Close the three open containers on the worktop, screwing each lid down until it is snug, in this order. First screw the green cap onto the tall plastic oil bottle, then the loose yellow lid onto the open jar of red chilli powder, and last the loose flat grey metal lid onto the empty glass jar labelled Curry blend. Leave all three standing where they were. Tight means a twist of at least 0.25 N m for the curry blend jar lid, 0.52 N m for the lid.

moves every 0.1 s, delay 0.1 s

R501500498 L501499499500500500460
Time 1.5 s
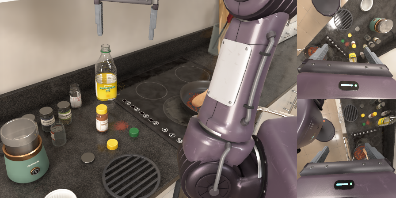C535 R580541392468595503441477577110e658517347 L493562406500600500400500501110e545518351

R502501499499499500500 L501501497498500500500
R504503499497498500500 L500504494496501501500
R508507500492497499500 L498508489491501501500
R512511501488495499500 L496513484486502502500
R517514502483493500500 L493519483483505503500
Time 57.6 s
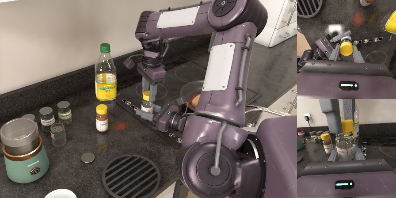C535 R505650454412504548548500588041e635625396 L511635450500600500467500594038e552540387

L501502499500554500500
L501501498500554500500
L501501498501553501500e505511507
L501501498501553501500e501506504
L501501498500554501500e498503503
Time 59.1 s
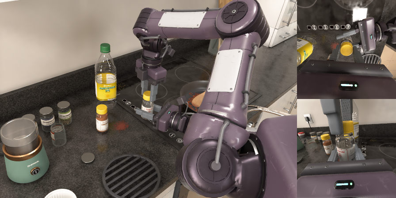C535 R505650454412503548548500588041e635625396 L511636450500600500545500411038e555545389

L501500499500553500500e498503503
L501500499501554500500e497502503
L501500499501554500500e498502502
L502500499500553501500e498503503
L502500499500551501500e498503503
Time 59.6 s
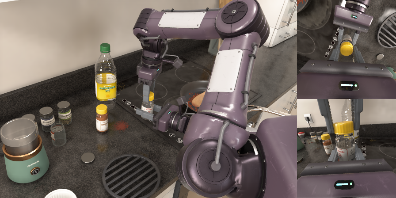C535 R505650454413503549549500587041e635625396 L511636450500600500449500414038e555545389

L502500499500543500500e498502503
L501500498500531500500
L501500498500518500500
hold
hold
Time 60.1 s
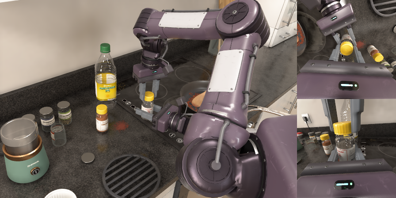C535 R505650454414504550550500586041e634626396 L511636450500600500413500451038e556545390

hold
L502500498500503500534
hold
hold
hold
L501499499
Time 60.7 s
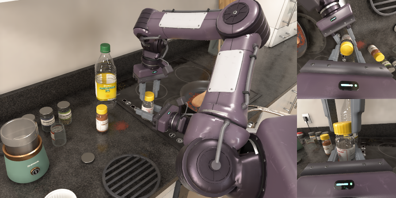C535 R505650453413503548548500587041e635625396 L512636450500600500412500452055e556546390

hold
hold
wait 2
L501499498500496500500
L501499499500490500500e494498499
L501499499500481500500
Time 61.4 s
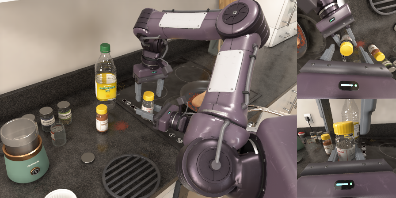C535 R505650454412504548548500588041e635625396 L511636450500600500414500449072e555545390

L501499498500472500500
L501499498500462500500
L501499499500455501500e490491496
L502498499500453501500
L501498499501452500500
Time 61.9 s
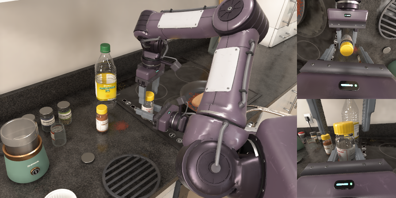C535 R505650454412504548548500588041e635625396 L511636450500600499463499407072e552540387

L501499498501452500500
L501500499502453499500e494498499
L502502500504457497500e499501501
L502504500507461495500
L502506501511465492500
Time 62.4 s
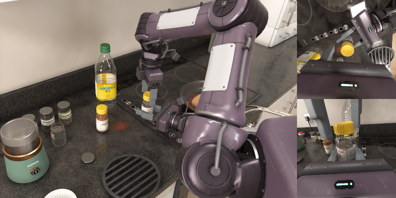C535 R505650454412504548548500588041e635625396 L512637450502600504548503412072e550538384

L502507501514470490500
L502508501516474488500e496498498
L502508502516477487500e494500501
L502507502514481487500e490500503
L502506501512485489500e493503506
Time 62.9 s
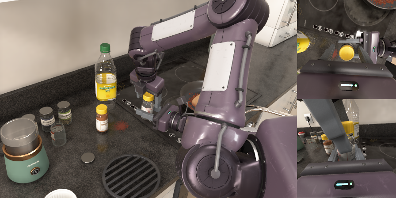C535 R505650453412504548548500588041e635625396 L512642452514593534586506450072e547535382

L501504500508490492500e495505506
L502501500505494495460
L501499499502497498460
L501499499501499499460
L501499499
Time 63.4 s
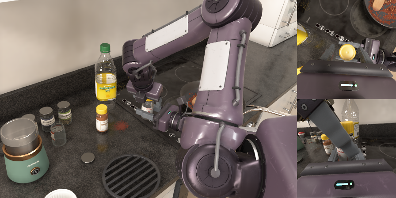C535 R505650454412504548548500588041e635625396 L512643452518587546593500463072e545535383

L501499499500501500460
L501499499500501501460
L500499499500500501460
L500499499500500501490
L500498499500500501490
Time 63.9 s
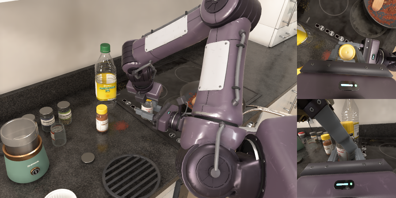C535 R505650454412503548548500588041e635625396 L513644452519587546593500463042e545535383

L500499499500500501490
hold
hold
hold
hold
R502498499500500500537
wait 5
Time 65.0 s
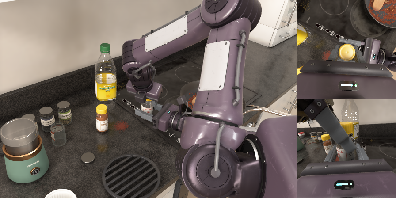C535 R505650454412504548548500588070e635625396 L512644452518587546593500463042e545536383

hold
R501499498
R505499496
R512499493
R523498488
R535497481 L502498499
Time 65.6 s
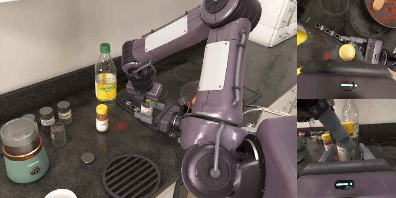C535 R508650452412504548548500588078e641626397 L512644452518587546593500463042e545536383

R536497480 L499496499500499500500
R527498485 L495494498
R515499491 L486490498500498500500
R505499495 L475484498500496500500
L466478498500495500500e490501502
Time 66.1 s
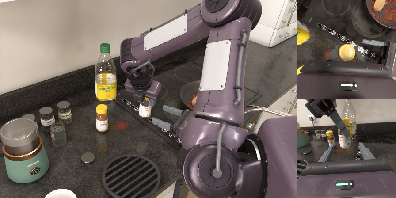C535 R522649445412504548548500588078e654626397 L508641452517587546594500465042e542534382

L460474497500494500500e487501503
L456473498499493500500e478499500
L452475500500493500500e471499499
L450480502500493500500e467502500
L448485505500492501500e464506502
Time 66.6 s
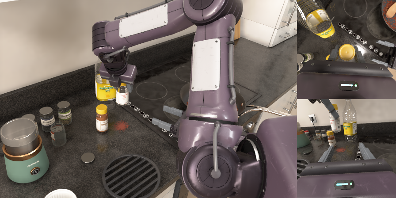C535 R522649444412504548548500588078e654626397 L483628453512587548597500477042e530534382

L448491508500493501500e462510503
L449496510500493501500
L453502513501493500500
L459510516501493500500
L466519521501493501500
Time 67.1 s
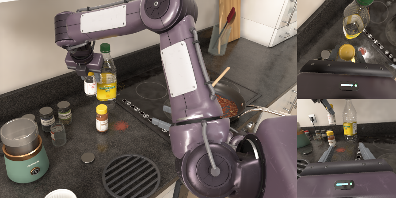C535 R521649444412504548548500588078e655625397 L455626459505587548599500490042e510542384

L473528526501493501500
L480534528501493500500e478544518
L483537528501493500500e482552520
L487537525501495501500e484554517
L491534520502496501500e485552512
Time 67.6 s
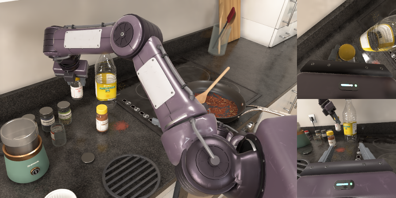C535 R522649444412504548548500588078e655625397 L441644474499587549600500503042e498565393

L495527514502497500500e486544505
L499520507e490532501
L501513502501499500500e495523501
L503508499e495517500
L504504499e497513500
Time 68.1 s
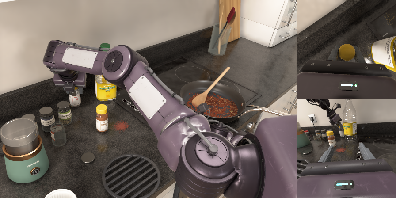C535 R521649444412504548548500588078e655626397 L438657480497586550600500507042e495579395

Le497507499
hold
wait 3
L503499498500500500536
hold
hold
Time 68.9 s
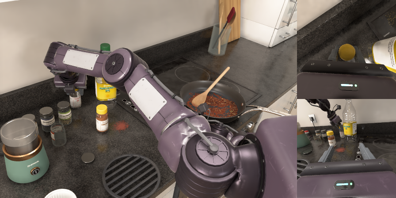C535 R522649444412504548548500588078e655626397 L438658480497586550600500507042e495580395

hold
hold
hold
hold
hold
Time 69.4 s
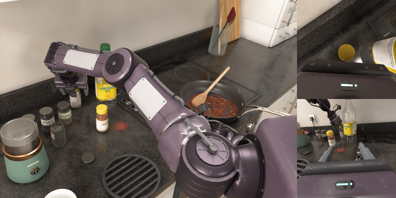C535 R522649444412504548548500588078e655626397 L438658480497587550600500507078e495580395

L502496496
L502492494
L504486488499498500500
L504481481498495500500
R502499499 L505478472497489499500
L506477463496482498500
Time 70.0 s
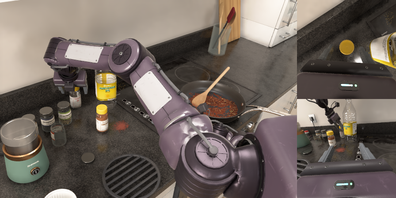C535 R521649444412504548548500588078e655626397 L439651474494587548599500513078e504569397

L506479457495475498500
L505484452495469498500
L504490449495466499500
L504495449496464500500
L504499449498464502500
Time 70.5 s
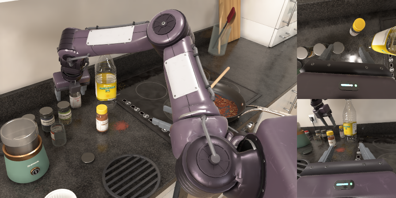C535 R522649444412504548548500588078e655626397 L441643450475591533579499562078e526554397

L504503450500464504500
L504504454502467505500
L504505461502473505500
L503504470502480504500
L502504480502486503500e509501500
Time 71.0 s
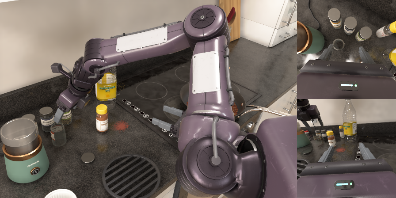C535 R522649444412504548548500588078e654626397 L443645426454588514531501595078e542552397

L502502489501492502500
hold
L501499498
hold
hold
L499504499
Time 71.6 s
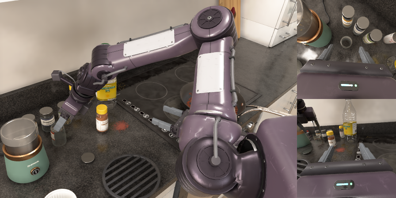C535 R522649444412504548548500588078e654626397 L443646422451586511521500598078e543552397

L496510500
L491518501
L488524502
L487525502
L489521501
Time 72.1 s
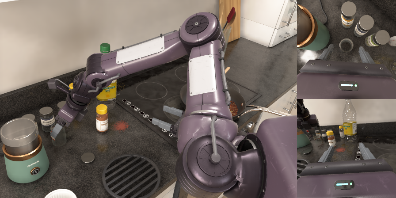C535 R522649445412504548548500588078e654626397 L437656423451587511521500598078e536559401

L493514500
L497507500
hold
hold
L500499498500500500460
L500499499500500500460
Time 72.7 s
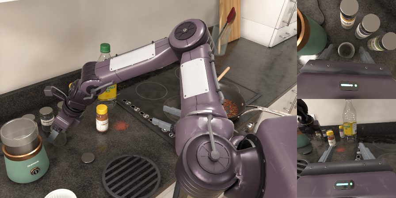C535 R522649444412504548548500588078e655626397 L435661424451587511522500598078e533562402

L501499499500500500460
hold
L501499499500500500460
L501498499500500500460
L501499498500500500460
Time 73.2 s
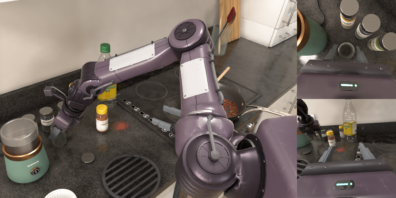C535 R522649444412504548548500588078e654626397 L435661424451587511522500598046e533562402

L501499499500500500490
L501499499500500500490
L501499499500500500490
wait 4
L501495499
L503491499500501500500
L508487499499505499500
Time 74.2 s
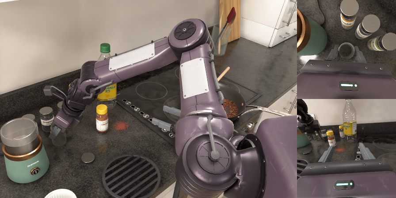C535 R521649445412504548548500588078e654626397 L435660424451587511522500598046e533561402

L516484500497511497500
L526482501496518495500
L535482502495525493500e510483492
L542484503495532492500e509483491
R500499498500500500503 L547486504496536492500e509486491
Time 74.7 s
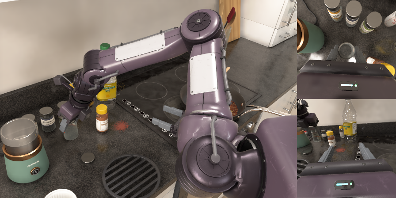C535 R522649445412504548548500588078e654625397 L450651425467592520558504581046e540553398

R499499497500498500500 L549488505498538493500e508488492
R497497496500496500500 L548488506501539494500
R493496493500493499500 L549488509503539495500
R489495490500489499500 L549487512505539496500
R485493488500486500500 L549486516507540498500
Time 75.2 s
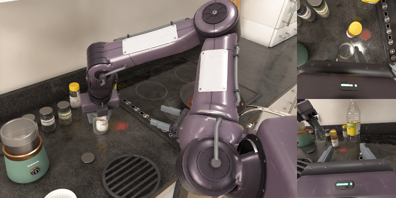C535 R518648442408505538538500592081e653623398 L476645429496593535598496522046e545547394

R484493486500485501500 L548487518509539500500e501488491
R486493486500486501500 L543488517509534501500e498485488
R489493488501488502500 L536489515509528501500e499490492
R493495492501491502500 L526492510507519501500e497492494
R496497495501495501500 L516494506504512501500e494491493
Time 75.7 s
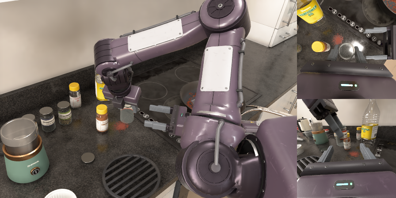C535 R511645436401502515515500599081e648620400 L497640438518587545593499464046e545541389

R498498497500498501500 L508496503502506501500e495494496
hold
hold
hold
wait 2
R496499500 L501499498
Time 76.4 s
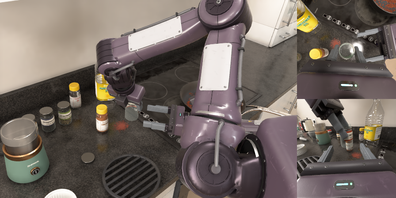C535 R510645436401501514514500599081e647620400 L499639439520587545591500459046e544539387

R490499500
R480499501
R473499503
R469498503
R471498503
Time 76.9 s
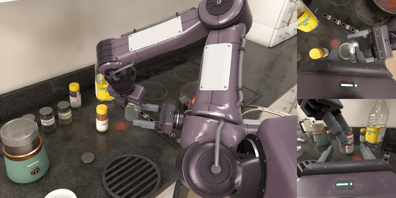C535 R498645438401501513513500599081e634621398 L499639439520587545591500460046e544539387

R479499501
R488499500
R496499500
hold
hold
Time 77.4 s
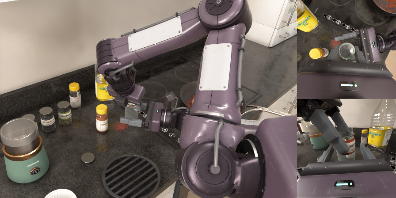C535 R491645439401501514514500599081e625621396 L499639439520587545591500459046e545539387

R501498498501500500460
R501498498501500500460
R501499498500500500460
R501499499
R501499499500500500460
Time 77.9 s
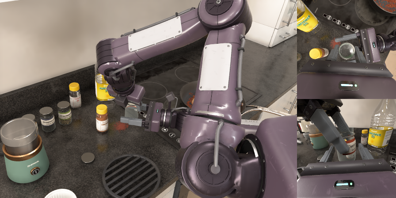C535 R490645439401501514514500599058e625620396 L499639439520587545591500459046e545539387

R501498499500500500460
R502499499500500500460
R502499499500500500490
R502499499500500500490
R501499499500500500490
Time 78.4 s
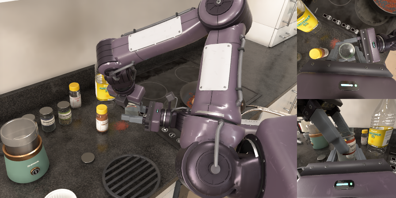C535 R490645439401501514514500599045e625620396 L499639439520587545591500460046e545539387

hold
hold
hold
hold
hold
R502498499 L501499499500500500526
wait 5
L501496497
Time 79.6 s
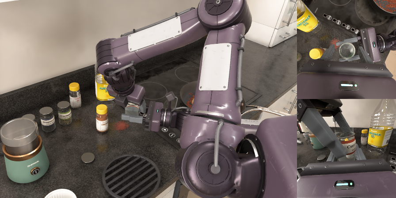C535 R491645439401501514514500599045e625620396 L499639439520587545591500460072e544539387

R501499498 L500492495
L498488491499498499500
L495487485497494497500
L491490480494487495500
L487497475490480493500
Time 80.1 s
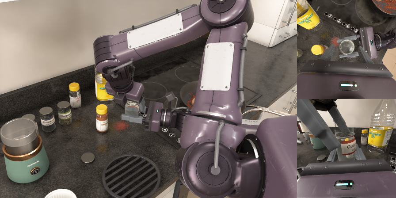C535 R490645439401501514514500599045e625620396 L496634435520588544594496466072e544536384

L484505472487473492497
L481514472485466491500e490501502
L478520473483461491500e486503504
L476521474483459492500
L475520476484459494500
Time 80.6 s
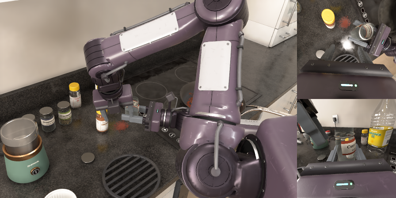C535 R490645438401501514514500599045e625620396 L485641421512595528593479529069e539536385

L474520478485458495500
L473520479487457497500
L474520480487457499500
L478518482489461500500e482508506
L482515485491467502500e484507504
